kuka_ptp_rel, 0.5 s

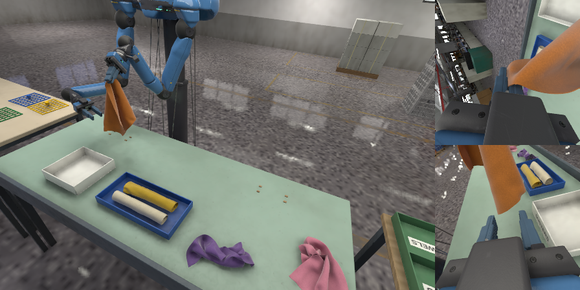R joints 16 10 83 72 -103 -90, 496 -121 215, 7 95 -31, 100 -8 -2, 41. L joints -36 18 136 -43 -105 -85, 517 77 467, 81 22 -54, -58 12 -81, 6. Torso joints 790. Base. Camera 1186 912 824, -75 -31 -58, -43 90 8

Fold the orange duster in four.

L: GRIP(0.0)
